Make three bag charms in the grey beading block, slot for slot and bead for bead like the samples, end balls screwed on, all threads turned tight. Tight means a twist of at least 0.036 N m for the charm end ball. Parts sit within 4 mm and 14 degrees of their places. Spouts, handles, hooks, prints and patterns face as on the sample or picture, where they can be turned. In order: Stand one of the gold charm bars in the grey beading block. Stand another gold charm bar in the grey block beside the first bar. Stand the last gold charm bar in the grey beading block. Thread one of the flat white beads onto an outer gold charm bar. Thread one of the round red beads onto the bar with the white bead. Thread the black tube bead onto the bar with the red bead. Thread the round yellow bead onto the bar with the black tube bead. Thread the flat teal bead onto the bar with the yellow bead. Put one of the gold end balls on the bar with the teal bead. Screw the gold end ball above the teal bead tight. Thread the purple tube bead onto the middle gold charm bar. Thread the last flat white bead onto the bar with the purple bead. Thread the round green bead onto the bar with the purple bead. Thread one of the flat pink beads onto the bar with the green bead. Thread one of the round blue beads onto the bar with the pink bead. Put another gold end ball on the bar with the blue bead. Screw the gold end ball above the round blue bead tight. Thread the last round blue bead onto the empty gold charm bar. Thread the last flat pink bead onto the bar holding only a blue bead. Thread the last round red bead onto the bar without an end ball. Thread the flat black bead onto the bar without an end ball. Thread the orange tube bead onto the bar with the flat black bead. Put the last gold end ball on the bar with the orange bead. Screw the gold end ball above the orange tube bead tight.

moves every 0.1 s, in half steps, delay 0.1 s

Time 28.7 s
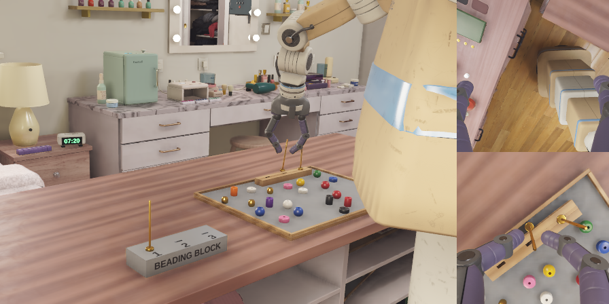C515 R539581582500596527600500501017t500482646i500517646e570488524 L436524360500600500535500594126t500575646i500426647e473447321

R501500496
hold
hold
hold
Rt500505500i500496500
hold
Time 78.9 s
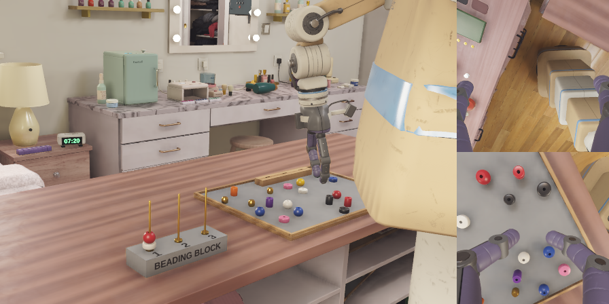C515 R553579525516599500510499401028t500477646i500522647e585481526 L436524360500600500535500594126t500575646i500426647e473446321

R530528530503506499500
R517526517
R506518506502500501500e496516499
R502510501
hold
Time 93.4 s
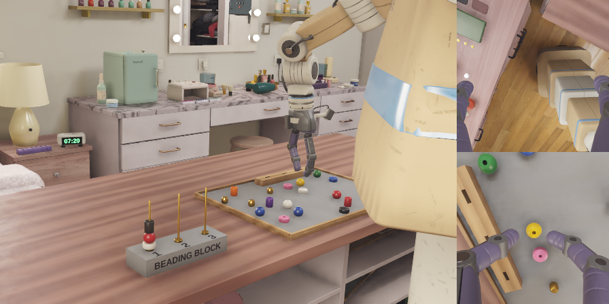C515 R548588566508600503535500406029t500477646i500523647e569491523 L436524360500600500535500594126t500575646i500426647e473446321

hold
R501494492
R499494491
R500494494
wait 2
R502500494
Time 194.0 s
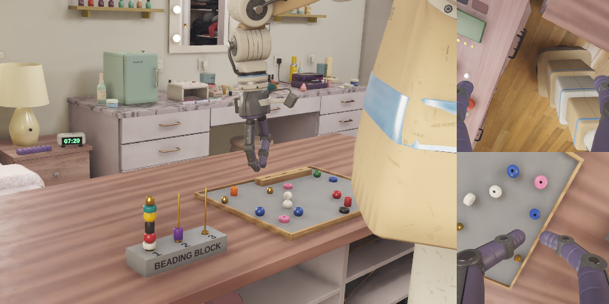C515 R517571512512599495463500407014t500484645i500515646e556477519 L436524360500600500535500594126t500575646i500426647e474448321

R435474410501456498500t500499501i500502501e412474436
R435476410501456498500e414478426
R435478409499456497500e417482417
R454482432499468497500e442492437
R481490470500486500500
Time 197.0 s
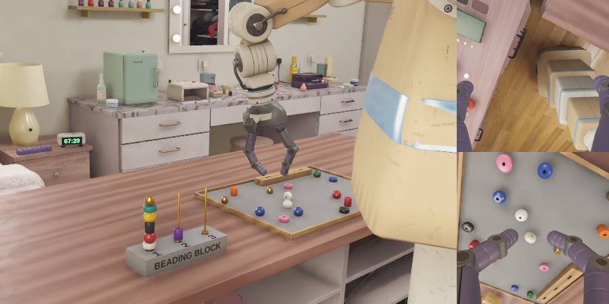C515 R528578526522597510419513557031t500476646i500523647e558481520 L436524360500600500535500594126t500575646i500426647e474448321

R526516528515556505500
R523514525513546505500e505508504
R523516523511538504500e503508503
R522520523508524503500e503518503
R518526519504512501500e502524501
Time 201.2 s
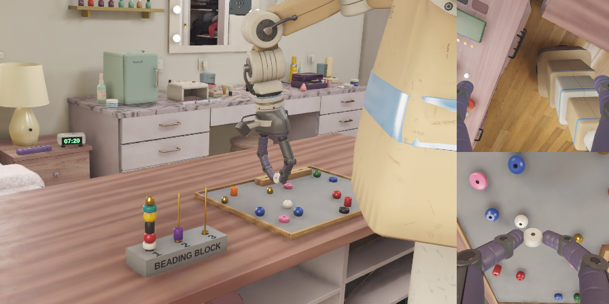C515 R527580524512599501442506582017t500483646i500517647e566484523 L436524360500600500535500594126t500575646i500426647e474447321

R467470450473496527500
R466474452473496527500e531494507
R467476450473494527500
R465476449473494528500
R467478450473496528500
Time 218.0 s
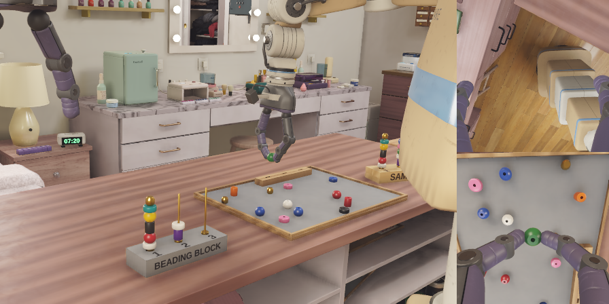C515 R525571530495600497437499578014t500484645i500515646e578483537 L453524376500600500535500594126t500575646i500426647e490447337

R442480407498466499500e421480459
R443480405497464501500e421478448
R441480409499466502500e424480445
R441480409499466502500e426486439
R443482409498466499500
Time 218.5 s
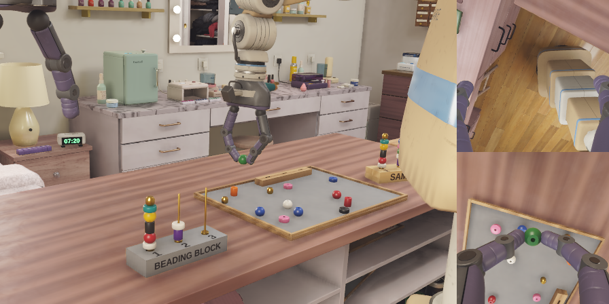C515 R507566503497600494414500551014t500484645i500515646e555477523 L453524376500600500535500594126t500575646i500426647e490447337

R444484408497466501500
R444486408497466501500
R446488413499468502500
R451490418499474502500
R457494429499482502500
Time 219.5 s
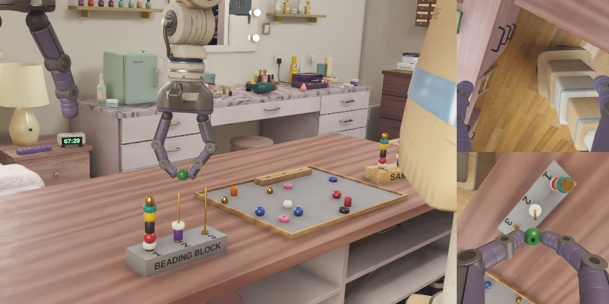C515 R483563466499600492401500516014t500484645i500515646e534478489 L453524376500600500535500594126t500575646i500426647e490447337

R503502499
hold
hold
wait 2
R506496502
R506498506
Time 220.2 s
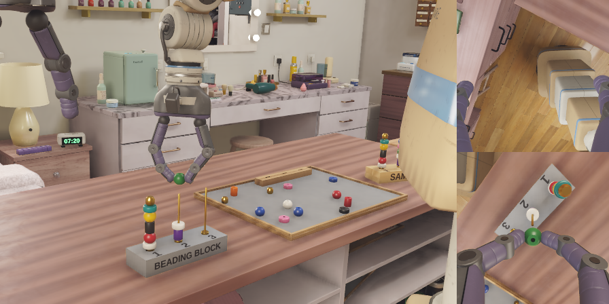C515 R483564466498600492401500516014t500484645i500515646e533478488 L453524376500600500535500594126t500575646i500426647e490447337

R506498506
hold
hold
R506500496
R505504491
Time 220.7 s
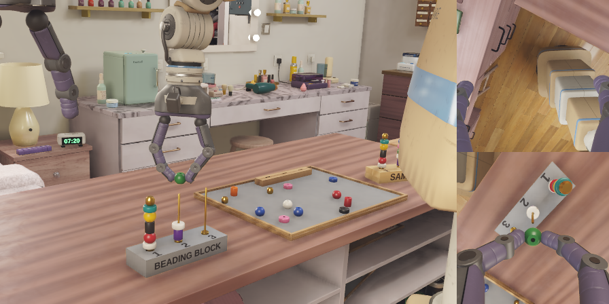C515 R483564466498600492401500516014t500484645i500515646e534478489 L453524376500600500535500594126t500575646i500426647e490447337

R503508491
R503512492
R504512495
R506510500
R506508502
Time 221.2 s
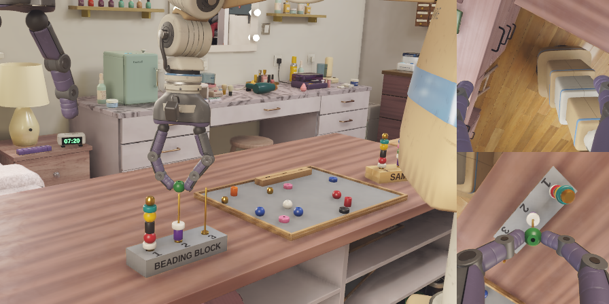C515 R483567465498600492401500516014t500484645i500515646e533480487 L453524376500600500535500594126t500575646i500426647e490447337

R506508500
R504508499
R504512499
R504518499
R506522502
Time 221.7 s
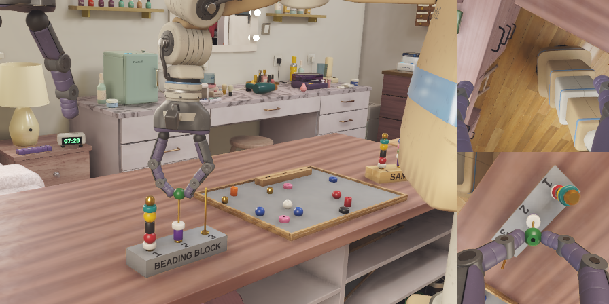C515 R483572464498600492401500516014t500484645i500515646e533483487 L453524376500600500535500594126t500575646i500426647e490447337

R506526502
R506530502e498518487
R504528501e497516486
R504524499
R506516500
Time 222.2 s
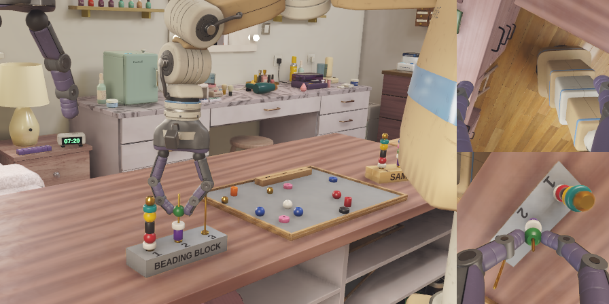C515 R483580465499600492401500516014t500484645i500515646e533488485 L453524376500600500535500594126t500575646i500426647e490447337

R504508501
hold
hold
hold
Rt500502500i500496499
Rt500501500i500499500
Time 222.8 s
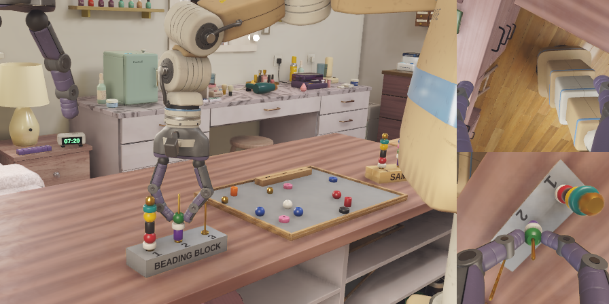C515 R483581465498600492401500516014t500484645i500515646e533489485 L453524376500600500535500594126t500575646i500426647e491447337

Rt500498500i500502500
Rt500496500i500504500
Rt500493500i500507500
hold
hold
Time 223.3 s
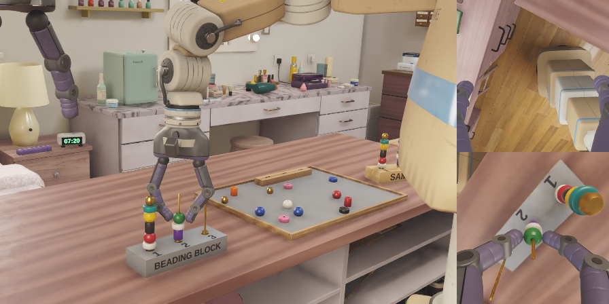C515 R483581465498600492401500516022t500480646i500519646e533488485 L453524376500600500535500594126t500575646i500426647e490447337

hold
R506494502
R502486505
R499474515
R495460526
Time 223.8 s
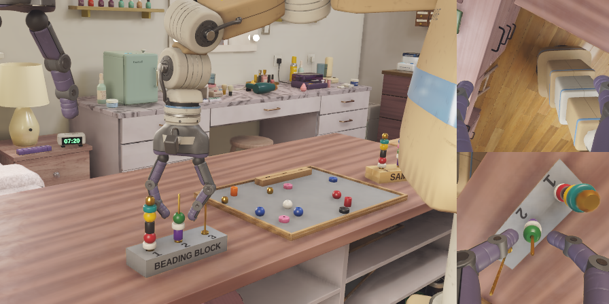C515 R483579465498600492401500516030t500476646i500523647e533488485 L453524376500600500535500594126t500575646i500426647e491447337

R497448537
R505442551
R518446562
R536462566
R555480566
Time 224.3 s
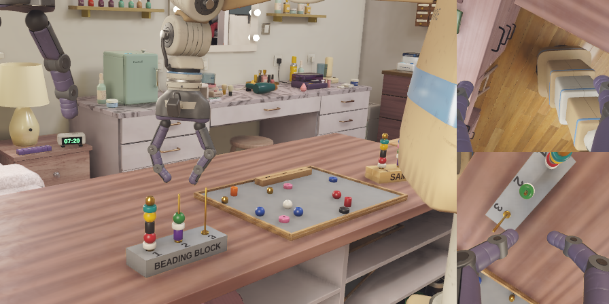C515 R483567478498600492401499516030t500476646i500523647e535480492 L453524376500600500535500594126t500575646i500426647e490447337

R570502566e544490584
R579518563
R585530558
R585538552
R585540548
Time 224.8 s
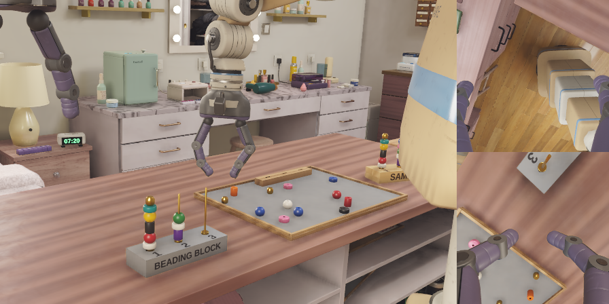C515 R504572496498600492401499516030t500476646i500523647e552479520 L453524376500600500535500594126t500575646i500426647e490447337

R584542543
R585542537
R579540528
R567536520e542512526
R555530511e530510517
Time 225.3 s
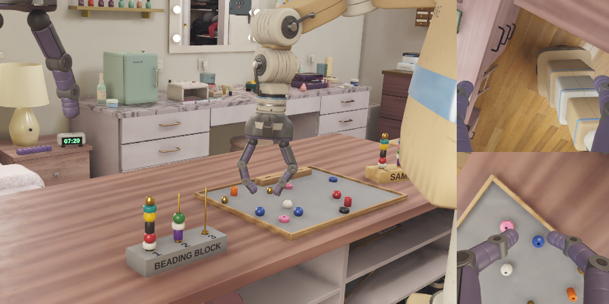C515 R525583505498600491401499516030t500476646i500523647e567485532 L453524376500600500535500594126t500575646i500426647e490447337

R543522505
R533518501
R522512497
R512506496
hold
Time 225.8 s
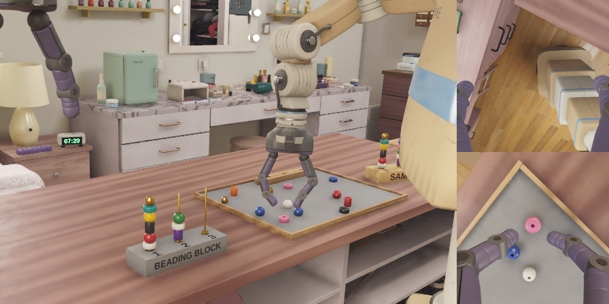C515 R532588506498600491401500516030t500476646i500523647e572487534 L453524376500600500535500594126t500575646i500426647e490447337

hold
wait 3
R499496497
hold
R499496496
hold
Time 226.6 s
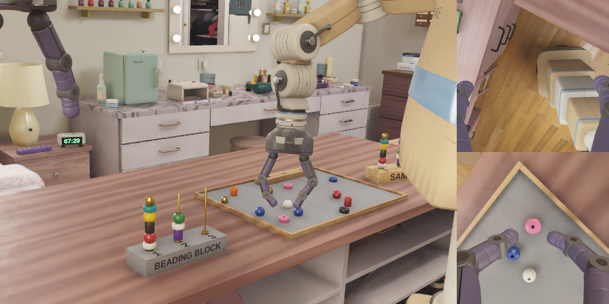C515 R532588506498600491401500516030t500476646i500523647e572488534 L453524376500600500535500594126t500575646i500426647e490447337

hold
R503502499
R503508499
R503516499
R503522499
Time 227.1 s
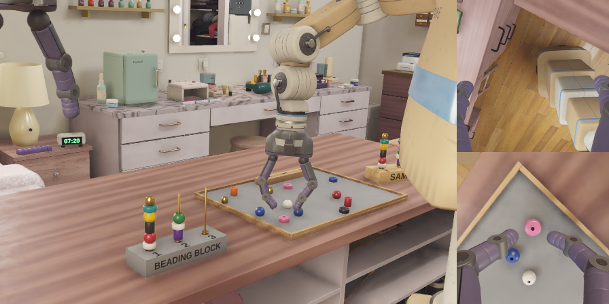C515 R532589506498600491401500516030t500476646i500523647e571488534 L453524376500600500535500594126t500575646i500426647e490447337

R501522498
R501518496
R501510496
R501504496
R501500498
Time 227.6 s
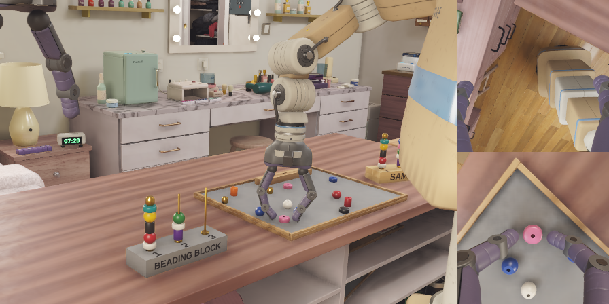C515 R532595505498600491401500516030t500476646i500523647e570492533 L453524376500600500535500594126t500575646i500426647e490447337

hold
R503498499
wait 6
Rt500505500i500495500
R503498499
hold
Rt500504500i500495500
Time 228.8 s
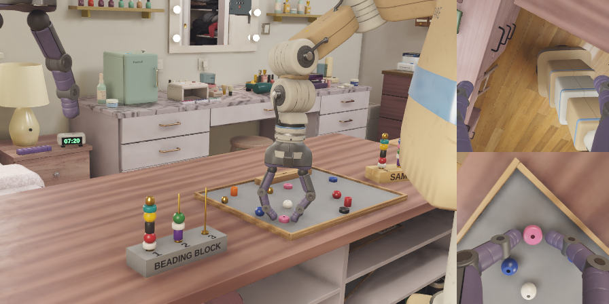C515 R532595506498600491401500516023t500481646i500520647e570492533 L453524376500600500535500594126t500575646i500426647e490447337

Rt500502499i500496499
Rt500503499i500495499
R503494499
R503486499i500496499
R498472495t500502500
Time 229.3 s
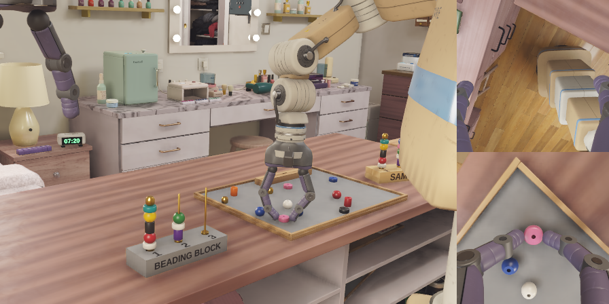C515 R532594506498600492401500516018t500483645i500518646e571491534 L453524376500600500535500594126t500575646i500426647e490447337

R490456488
R476444479501498498500
R462438465501494498500t500503499
R446438455500492500500e443462469
R436440447500492500500
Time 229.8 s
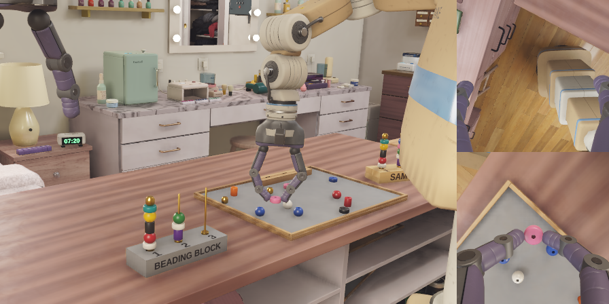C515 R524580499499600491401500513018t500483646i500518646e564484530 L453524376500600500535500594126t500575646i500426647e490447337

R429444443500492500500
R428452440500492500500
R426456439500492500500
R427460438500492500500
R426462439500490500500
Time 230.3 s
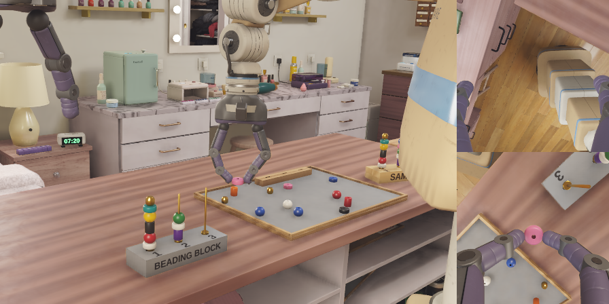C515 R504568484500600491400500505018t500483646i500518646e547478514 L453524376500600500535500594126t500575646i500426647e490447337

R428464440499490502500
R436472447499494502500
R443478452501496503500
R454488462501496503500
R464498470
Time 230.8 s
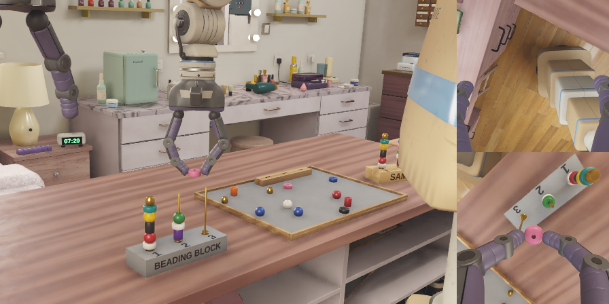C515 R486562470500600492400500499018t500483646i500518646e535475493 L453524376500600500535500594126t500575646i500426647e490447337

R478504479
R491508490
R499508497500500500500
hold
hold
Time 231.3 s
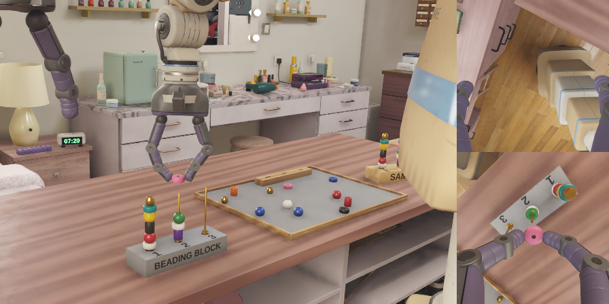C515 R482564467500600491400500499018t500483646i500518646e533478486 L453524376500600500535500594126t500575646i500426647e490447337

hold
hold
hold
R509496503
hold
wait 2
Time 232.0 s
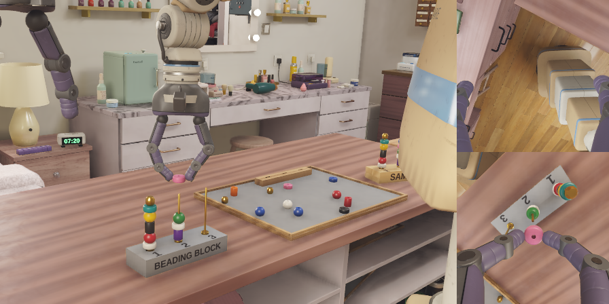C515 R483564467500600492400500499018t500483646i500518646e533477487 L453524376500600500535500594126t500575646i500426647e490447337

R505502498
R507506492
R508510490
R506512489
R505512493
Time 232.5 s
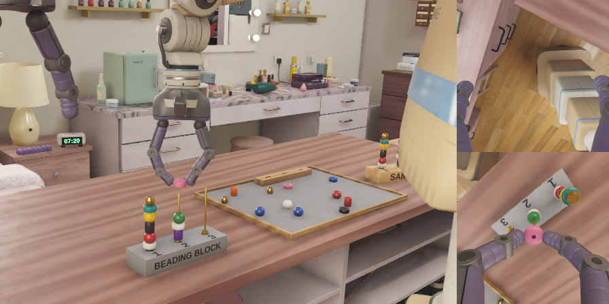C515 R483566465500600491400500499018t500483646i500518646e533479486 L453524376500600500535500594126t500575646i500426647e490447337

R505510498
R506510500
R506508502
R506508502
R506510502
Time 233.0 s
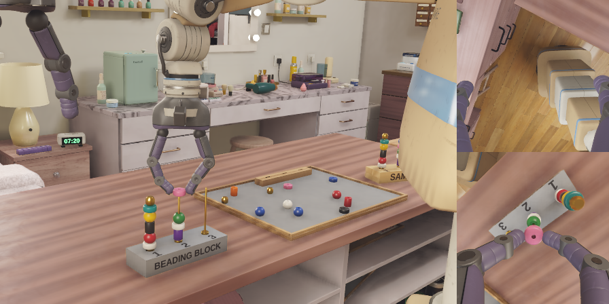C515 R483569465500600491400500499018t500483646i500518646e533481486 L453524376500600500535500594126t500575646i500426647e490447337

R506516502
R504520499
R504522499
R504522499
R506518502
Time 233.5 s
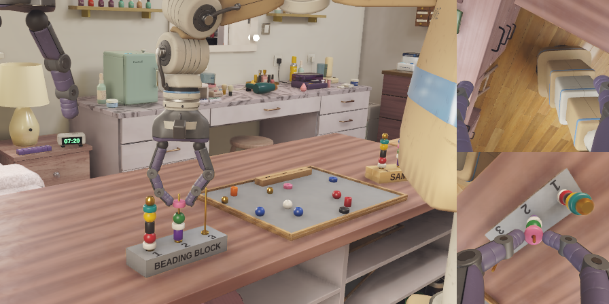C515 R483575465500600491400500499018t500483646i500518646e532484485 L453524376500600500535500594126t500575646i500426647e490447337

R506510502
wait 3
Rt500501500i500498500
Rt500501500i500499500
Rt500498500i500502500
Rt500496500i500504500
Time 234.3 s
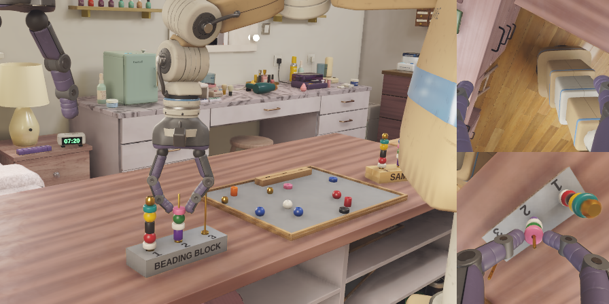C515 R483577465500600492400500499018t500483646i500518647e532486484 L453524376500600500535500594126t500575646i500426647e490447337

Rt500495500i500504500
hold
Ri500502500
Rt500499500
R502496505t500499500
R498492512
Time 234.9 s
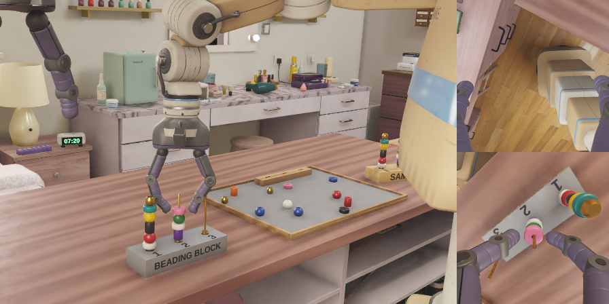C515 R483577465500600491400500499028t500478646i500522647e532486484 L453524376500600500535500594126t500575646i500426647e490447337

R492488527500502500500e498494489
R488486547500504500500
R496486569500510500500
R516490586500520500500
R539496599500526500500
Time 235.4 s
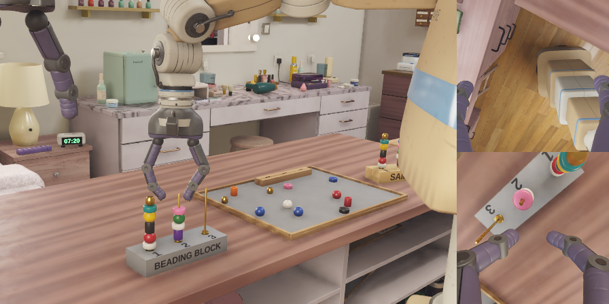C515 R480575477500600492400500504029t500477646i500523647e532485485 L453524376500600500535500594126t500575646i500426647e491447337

R559504596500528500500
R574510590502528501500
R581514582500530500500e562504601
R586518574500530500500e566502589
R588522568500528500500
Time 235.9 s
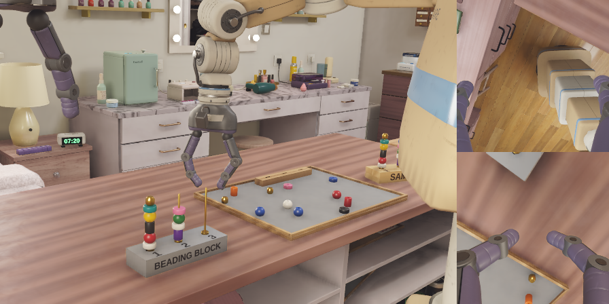C515 R499578503497600492406500533029t500477646i500523647e549484517 L453524376500600500535500594126t500575646i500426647e490447337

R584526556500526500500
R578528543500522500500
R567526526500516500500
R551524512
R537518503
